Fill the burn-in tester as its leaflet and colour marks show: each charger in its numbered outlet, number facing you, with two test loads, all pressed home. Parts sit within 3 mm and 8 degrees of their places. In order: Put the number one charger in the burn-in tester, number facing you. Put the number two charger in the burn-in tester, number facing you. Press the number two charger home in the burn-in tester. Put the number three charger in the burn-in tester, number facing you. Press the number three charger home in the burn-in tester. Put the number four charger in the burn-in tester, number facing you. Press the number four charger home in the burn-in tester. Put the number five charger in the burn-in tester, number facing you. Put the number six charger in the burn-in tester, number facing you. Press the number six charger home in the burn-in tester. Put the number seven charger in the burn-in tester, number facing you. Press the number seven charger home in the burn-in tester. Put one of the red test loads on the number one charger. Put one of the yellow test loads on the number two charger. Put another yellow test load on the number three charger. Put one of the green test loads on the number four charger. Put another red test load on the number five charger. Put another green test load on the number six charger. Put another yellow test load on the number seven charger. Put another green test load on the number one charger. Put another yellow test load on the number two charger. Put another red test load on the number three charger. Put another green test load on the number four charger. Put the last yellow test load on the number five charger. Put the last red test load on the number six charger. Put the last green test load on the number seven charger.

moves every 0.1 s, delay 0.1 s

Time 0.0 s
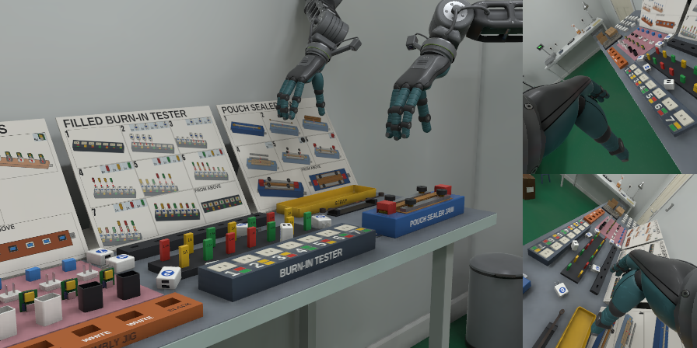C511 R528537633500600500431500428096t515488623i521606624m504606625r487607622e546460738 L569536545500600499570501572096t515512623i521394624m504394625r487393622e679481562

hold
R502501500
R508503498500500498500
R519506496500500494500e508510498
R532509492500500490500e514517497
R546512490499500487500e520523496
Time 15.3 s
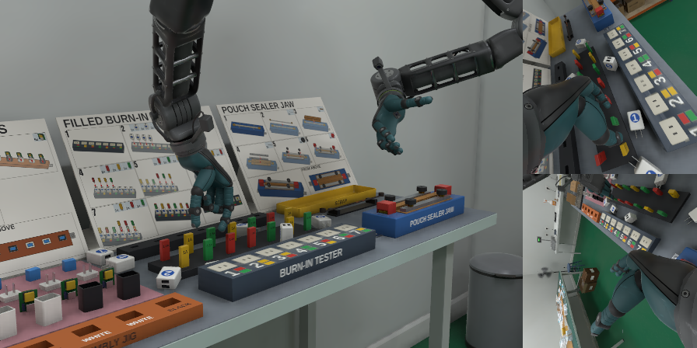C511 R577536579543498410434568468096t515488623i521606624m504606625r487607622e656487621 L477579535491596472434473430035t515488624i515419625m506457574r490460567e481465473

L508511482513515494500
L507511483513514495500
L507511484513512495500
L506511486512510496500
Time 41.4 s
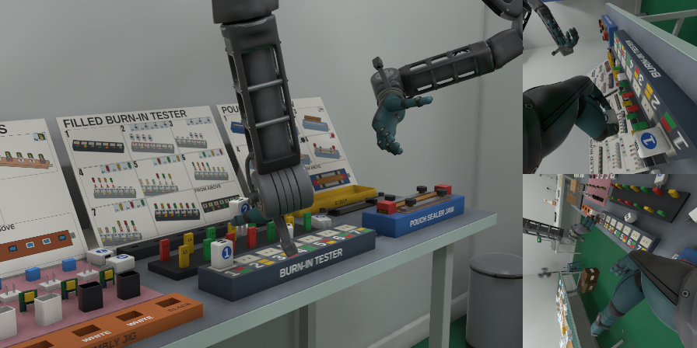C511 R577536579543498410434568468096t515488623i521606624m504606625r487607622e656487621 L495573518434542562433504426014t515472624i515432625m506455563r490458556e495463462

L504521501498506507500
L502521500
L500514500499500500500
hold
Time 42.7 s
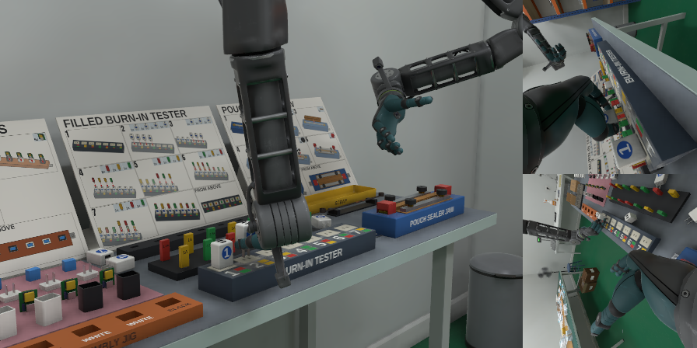C511 R577536579543498410434568468096t515488623i521606624m504606625r487607622e656487621 L495582518434539565430502428014t515472624i515432625m506455563r490458556e500473465

L500503499
L500503500t507458479r499499500
L500502500
hold
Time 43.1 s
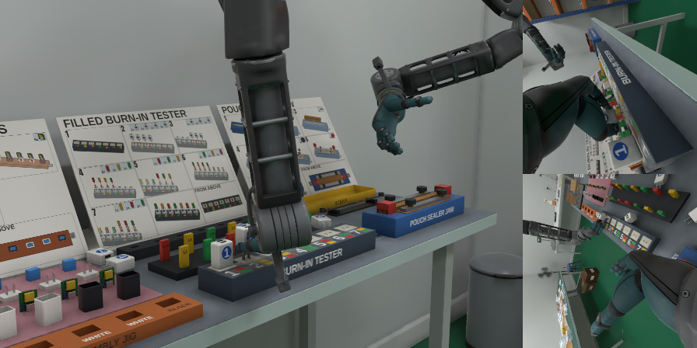C511 R577536579543498410434568468096t515488623i521606624m504606625r487607622e656487621 L495584518434539565430502428014t515473624i515432625m506455563r489457556e500474466

hold
L501503500
L501506500500500501500
L501508500
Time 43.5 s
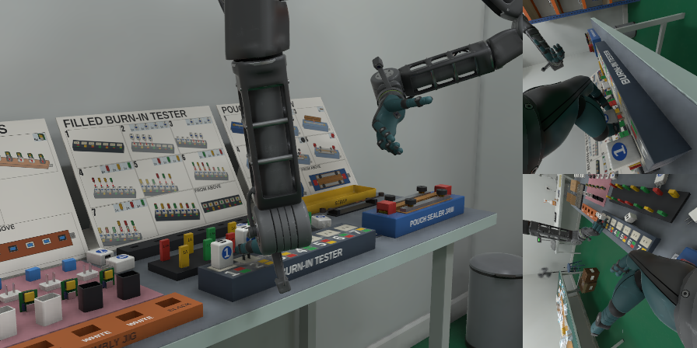C511 R577536579543498410434568468096t515488623i521606624m504606625r487607622e656487621 L495585518434539565430502428014t514472623i515432625m506455563r489457556e501475466

L501509500
L502508501
L502508501
L501508501499500500500
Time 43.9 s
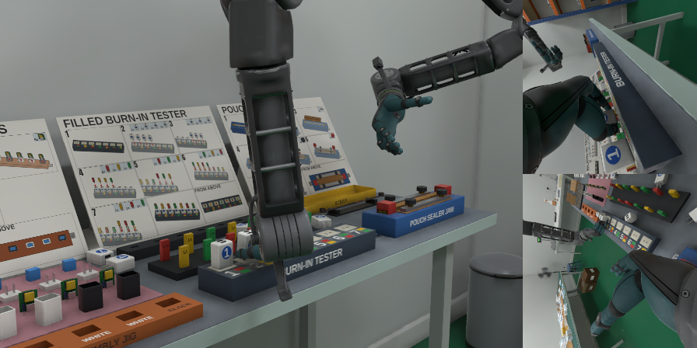C511 R577536579543498410434568468096t515488623i521606624m504606625r487607622e656487621 L496587517434538565430501428013t512472623i515431625m506455563r489457556e502477467

L500508501t508459479
L500508500
L500507499
L502506499
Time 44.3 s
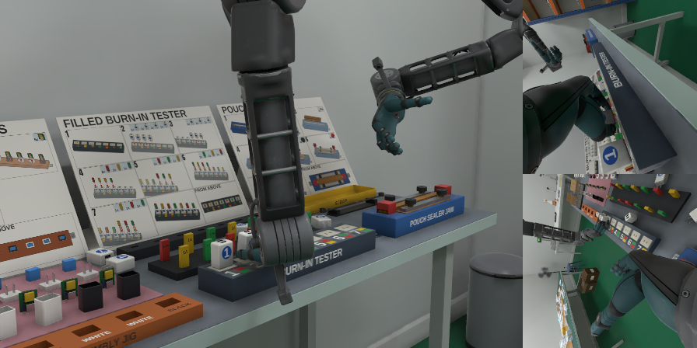C511 R577536579543498410434568468096t515488623i521606624m504606625r487607622e656487621 L495588517434538565431502428012t508470622i514429625m506455563r489457556e503478468

L503506500
hold
L502505501
L500501502
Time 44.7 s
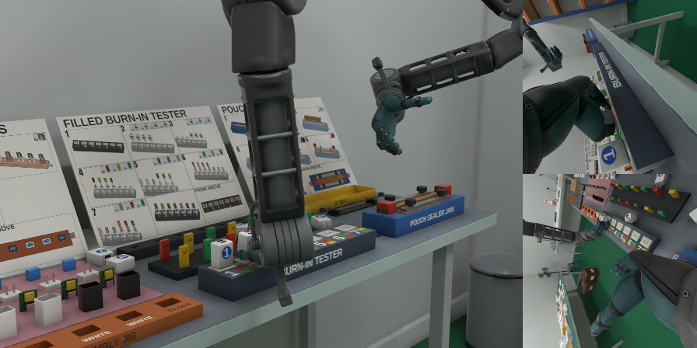C511 R577536579543498410434568468096t515488623i521606624m504606625r487607622e656487621 L495588517434538565431502428012t508470622i514429625m506455563r489457556e503479468

L499496503
hold
L499498502
hold
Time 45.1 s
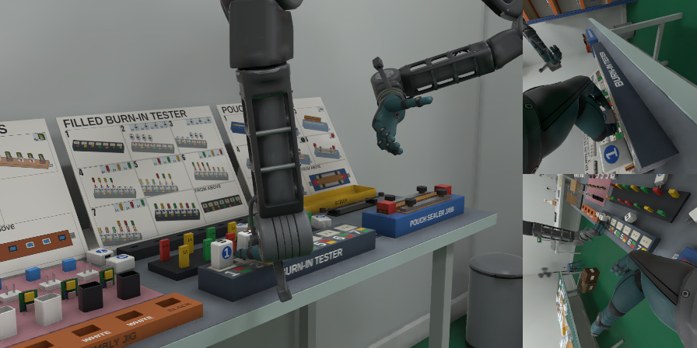C511 R577536579543498410434568468096t515488623i521606624m504606625r487607622e656487621 L495587517434539564431501428013t511470623i515430625m506455563r489457556e502477467

hold
L499500501
L498500500t505469487i505535486
Lt501489497i501513497
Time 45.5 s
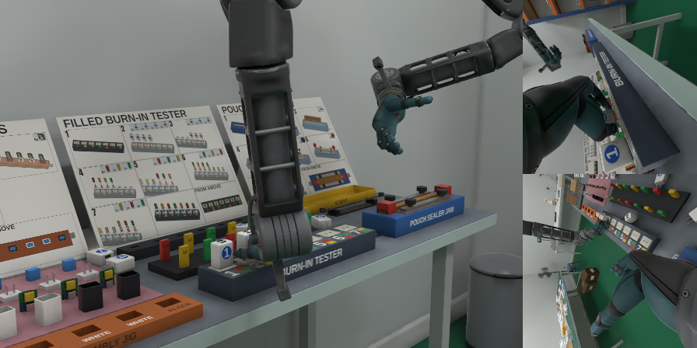C511 R577536579543498410434568468096t515488623i521606624m504606625r487607622e656487621 L495587517434539564430501428013t511470623i515430625m506455563r489457556e502477467

L499500501t500501500i500499500
L500500501t500503500i499497500
Lt500503500i500496500
hold
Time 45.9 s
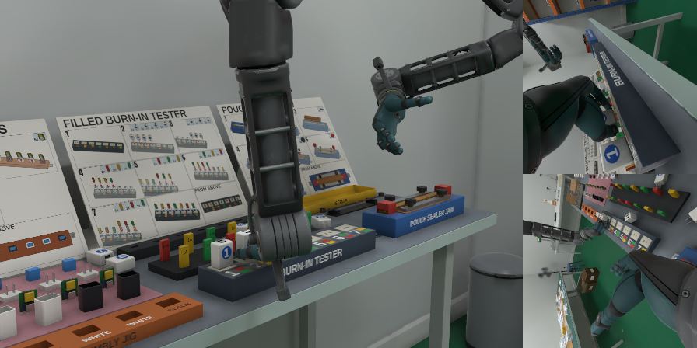C511 R577536579543498410434568468096t515488623i521606624m504606625r487607622e656487621 L495586518434538564430501428018t512474623i516427625m506455563r489457556e502477467

L500499500i500499500
L500493500i500503500
L500486500i500504500
L501480501t502504500i500502500m500501505r500502504
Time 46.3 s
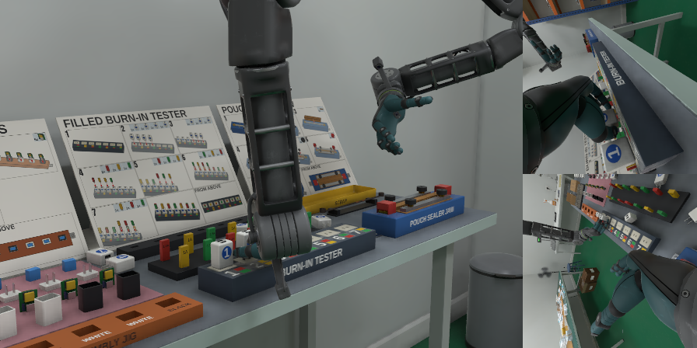C511 R577536579543498410434568468096t515488623i521606624m504606625r487607622e656487621 L495585518434539564430501428018t511475623i516427625m506455563r489457556e500474466

L501477501t502504501m500501506r501502505
L500478500
L500483500t501502501m500500504r500501504
L500491500t501501500m500500504r500501504
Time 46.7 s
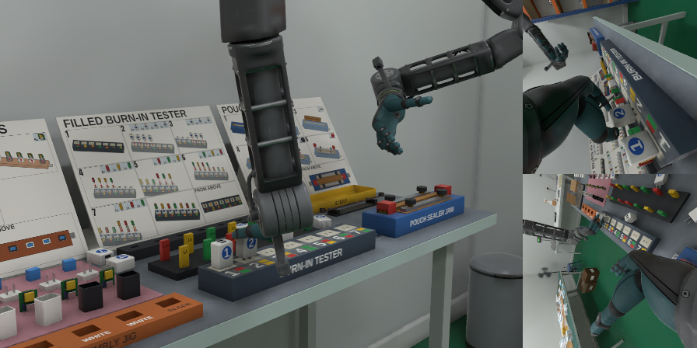C511 R577536579543498410434568468096t515488623i521606624m504606625r487607622e656487621 L495575518434539564430501428021t513479624i516428625m506456569r490459561e497466463

Lt502500500m500500504r500501504
Lm500500503
Lt501495500i499504500m500500502r500500502
Lt501489500i500510500
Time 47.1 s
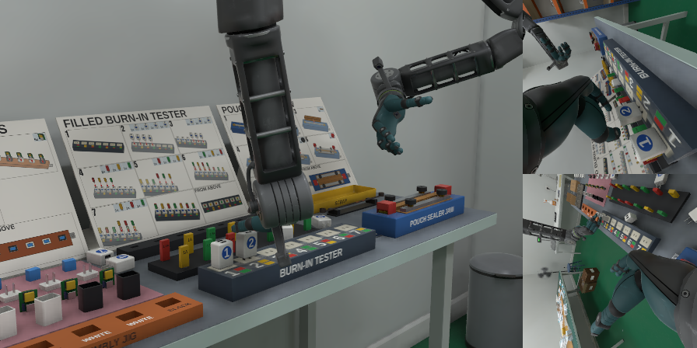C511 R577536579543498410434568468096t515488623i521606624m504606625r487607622e656487621 L495574518434539564430501428021t515479624i515428625m506457573r490460565e497465462

Lt500489500i500511500
Lt500490500i501511500
Lt500498499i500503499
Lt502485495i503517494m500500498r500500498
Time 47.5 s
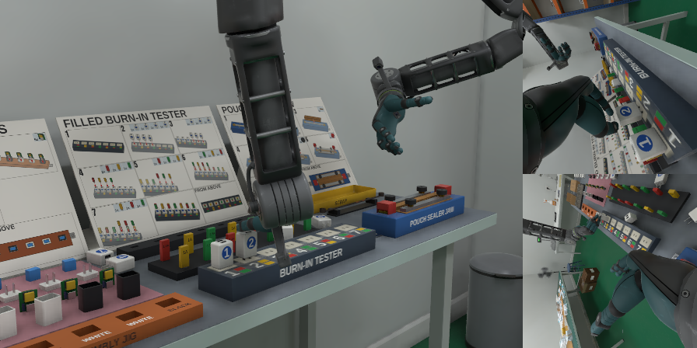C511 R577536579543498410434568468096t515488623i521606624m504606625r487607622e656487621 L495574518434539564430501428003t515467624i516441625m507457574r490460566e497465462

Lt500498500i500503500m499500500r500500501
Lt500501502i500499502m500500501r500500501
Lt499504503i499495503r500500501
Lt500499500i500502500
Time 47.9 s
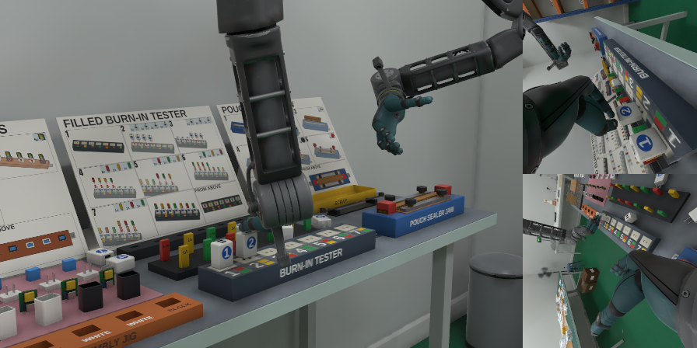C511 R577536579543498410434568468096t515488623i521606624m504606625r487607622e656487621 L495574518434539564430501428001t515465624i516443625m506457574r490460566e497465462

Lt502480492i504520491m500500497r500500497
L501504500t500498500i500499500m499500500r500500499
L501509499i499495502r500500501
L501511499i498494502m500500501r500500502
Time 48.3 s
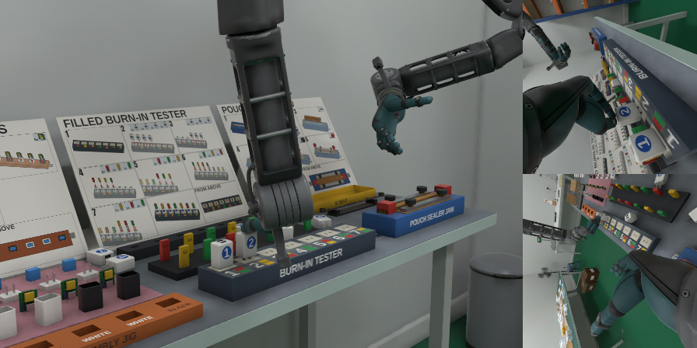C511 R577536579543498410434568468096t515488623i521606624m504606625r487607622e656487621 L495576518434538565430501428000t515461624i517447624m506457574r490460565e498467463

L500511499r500500501
L501511499t501503501i499496501
L502508500
Li499496501
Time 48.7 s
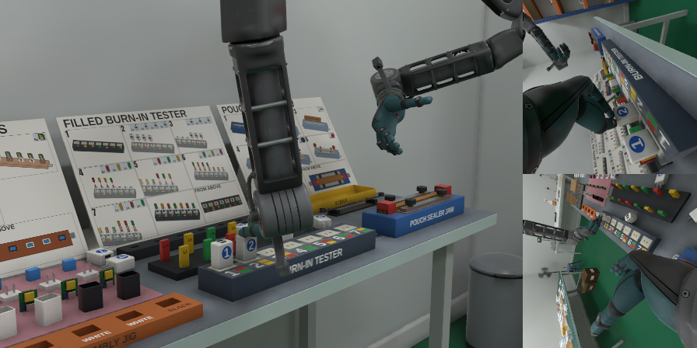C511 R577536579543498410434568468096t515488623i521606624m504606625r487607622e656487621 L495577517434537565430502428000t514462624i516445625m506457574r490460566e499469463

Li499496501
L501504502t501503500i499495501
L499501503t502503501
L499498503i499494502
L498495503
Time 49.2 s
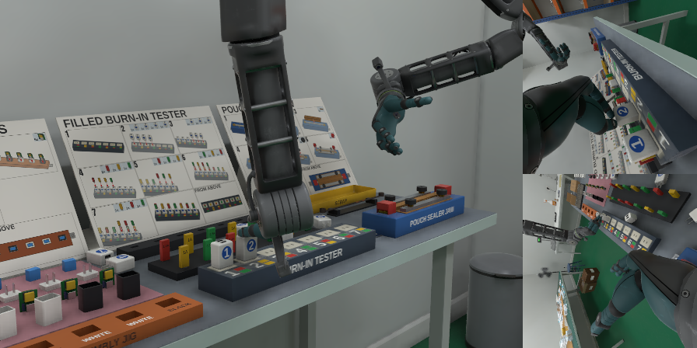C511 R577536579543498410434568468096t515488623i521606624m504606625r487607622e656487621 L495577517434538565430501428000t515464625i516444625m506457574r490460566e498467463

hold
Lt500499499i500502499
Lt499498499i500504499
hold
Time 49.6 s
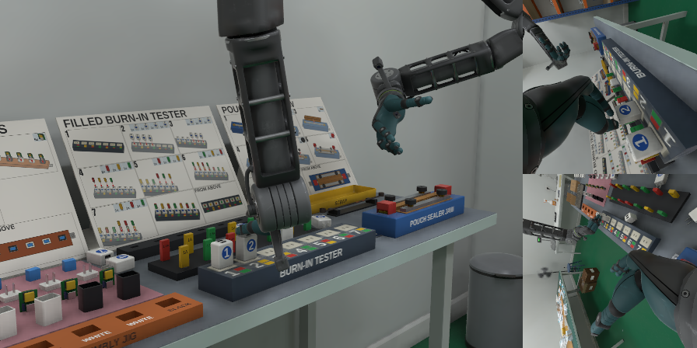C511 R577536579543498410434568468096t515488623i521606624m504606625r487607622e656487621 L495576518434539564430501428000t515464624i516442626m506457574r490460566e498466463

L500498500i500502500
L500490502499499499500
L500483506498498497500t500505500i499494499
L499486515494497492500t500517500i499482499
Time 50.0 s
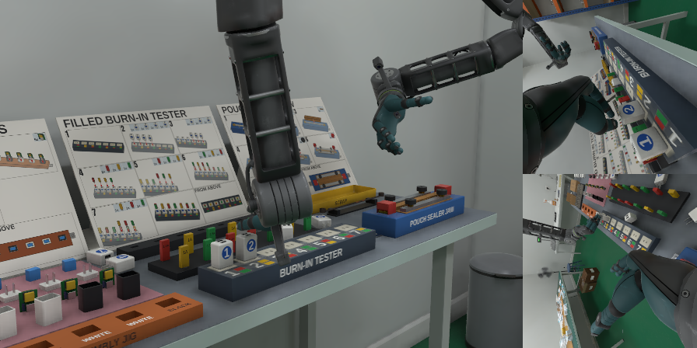C511 R577536579543498410434568468096t515488623i521606624m504606625r487607622e656487621 L495572519434541563431501427000t515464624i516443626m506457574r490460566e496462462

L499495524491495487500t500518500i499481500
L498500530490494485500
L499501530489494484500i500495500
L498501530489495484500
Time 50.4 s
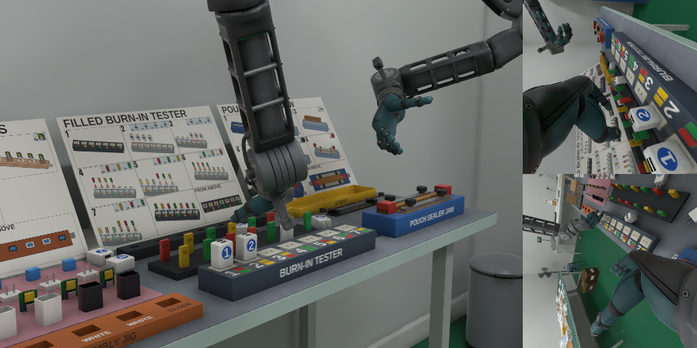C511 R577536579543498410434568468096t515488623i521606624m504606625r487607622e656487621 L494572531441564549439504421026t515482624i515424626m506457574r490460566e492456462

L498501531489495484500
L498501532489495484500
L498501533489496483500
L498501534490497483500
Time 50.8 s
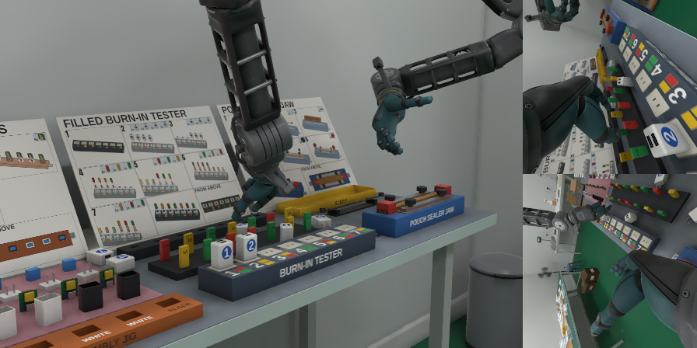C511 R577536579543498410434568468096t515488623i521606624m504606625r487607622e656487621 L494573542453581536445505417027t515482624i515424625m506457574r490460566e490456463

L497501534490497483500
L498502534490497483500
L497502533490497483500
L497503533490498483500
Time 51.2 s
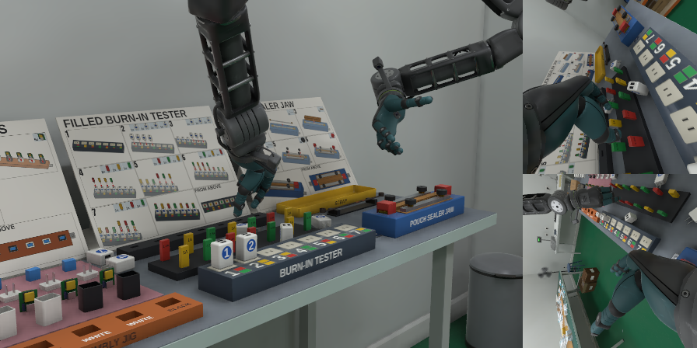C511 R577536579543498410434568468096t515488623i521606624m504606625r487607622e656487621 L493574555474594521450506414027t515482624i515424625m506457574r490460566e487462467

L496503533489499483500
L497503533489500482500
L498503532490500482500
L497502531490500483500
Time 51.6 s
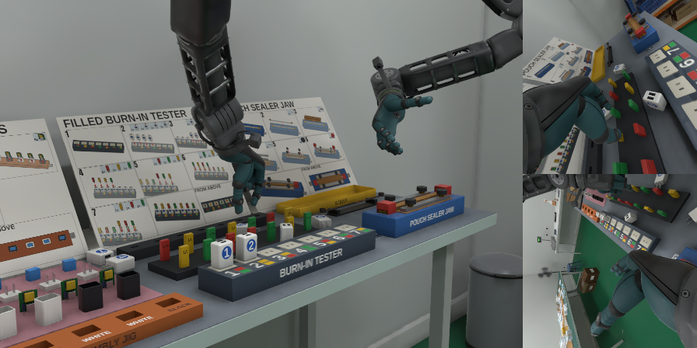C511 R577536579543498410434568468096t515488623i521606624m504606625r487607622e656487621 L493576568498600507452505413027t515482624i515424625m506457574r490460566e481472477

L497503529489499483500
L496503528489499483500
L497504527489499483500
L497504526489500484500
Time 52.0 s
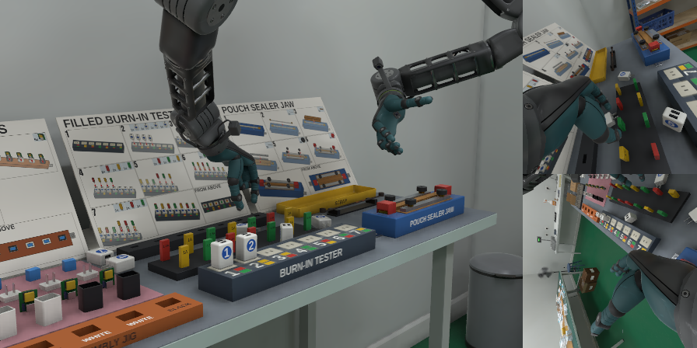C511 R577536579543498410434568468096t515488623i521606624m504606625r487607622e656487621 L492577580523597492454503411027t515482624i515424625m506457574r490460566e478482490

L497505524489499484500
L497510522490499485500
L498517519491499487500
L499522512494499492500
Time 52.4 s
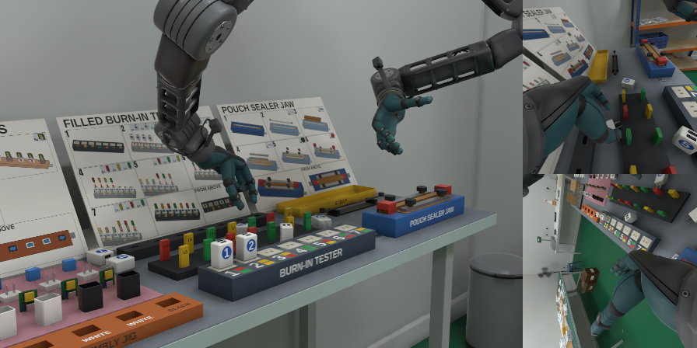C511 R577536579543498410434568468096t515488623i521606624m504606625r487607622e656487621 L492581588543588479455501411027t515482624i515424625m506457574r490460566e477491507

L500522504
L500515499
hold
hold
